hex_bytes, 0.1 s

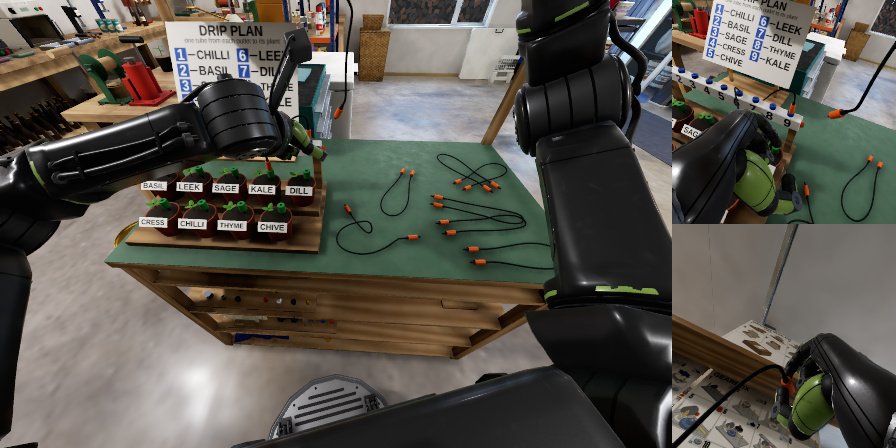R 72 -241 535, -21 0 98, 0 -100 0, 1, tips 18 34 106, 18 57 108, 6 44 65, -10 42 57, -21 41 52. L -44 232 413, 57 70 42, 59 0 -81, 22, tips 17 -21 107, 17 -73 108, 7 -43 74, -10 -40 66, -21 -39 59. Base. Camera 494, 0 74 67, 100 0 0

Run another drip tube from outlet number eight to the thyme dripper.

800800800800800800FFF8008008008008008008008008008008008008008008008497C582B88B80B88BCFC80B7DB7F38078147FA8008007F48008067F2800800800800800800
